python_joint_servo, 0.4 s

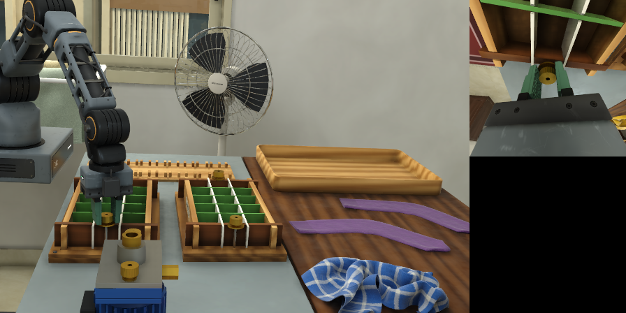R joints 55 47 84 0 49 -167, 369 -434 93, 0 0 -100, 93 38 0, 27. Torso joints 502. Base. Camera 534 -1605 563, 8 96 -27, 100 -6 7
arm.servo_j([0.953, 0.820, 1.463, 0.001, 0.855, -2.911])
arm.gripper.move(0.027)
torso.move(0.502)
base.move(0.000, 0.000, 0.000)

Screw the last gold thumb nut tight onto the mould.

arm.servo_j([0.953, 0.831, 1.460, 0.002, 0.846, -2.912])
arm.gripper.move(0.017)
